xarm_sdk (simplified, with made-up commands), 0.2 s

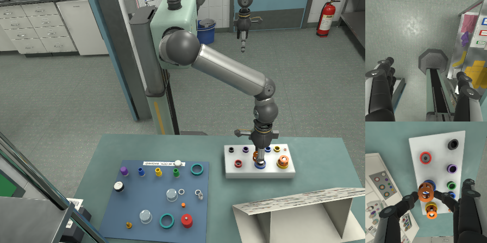R 430 -550 137, -1 1 -100, -4 100 1, 28, tips 0 -24 145, 23 84 143, 0 22 146, -23 78 145. L 381 155 235, 0 0 -100, 0 -100 0, 126, tips 0 76 145, 23 -74 147, 0 -74 147, -23 -74 147. Base. Camera 313 -1157 945, -19 68 -71, 98 14 -12
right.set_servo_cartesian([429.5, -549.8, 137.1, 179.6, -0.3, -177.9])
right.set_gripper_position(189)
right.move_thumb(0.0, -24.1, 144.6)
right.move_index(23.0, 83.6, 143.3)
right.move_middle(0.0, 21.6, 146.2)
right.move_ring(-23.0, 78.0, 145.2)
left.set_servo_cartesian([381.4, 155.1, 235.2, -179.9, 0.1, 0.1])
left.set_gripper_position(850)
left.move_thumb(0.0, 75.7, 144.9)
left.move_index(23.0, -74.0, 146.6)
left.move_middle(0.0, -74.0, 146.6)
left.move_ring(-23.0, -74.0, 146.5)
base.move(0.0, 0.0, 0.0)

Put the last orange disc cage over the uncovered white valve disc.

right.set_servo_cartesian([444.6, -543.2, 133.8, 179.4, 0.0, -175.9])
right.set_gripper_position(90)
right.move_thumb(0.0, -16.0, 142.2)
right.move_index(23.0, 88.5, 139.8)
right.move_middle(0.0, 8.9, 142.0)
left.set_servo_cartesian([380.8, 154.9, 235.6, -180.0, 0.1, 0.1])
base.move(0.0, -0.1, 0.0)
